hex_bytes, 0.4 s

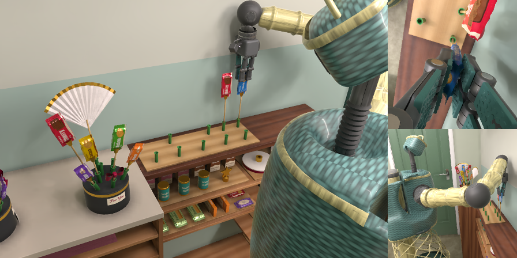R 208 576 1270, 2 100 0, -44 1 90, 12. Camera 815, 2 54 84, 100 -4 0

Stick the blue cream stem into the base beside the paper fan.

8007EC5AD8057F9801EB0
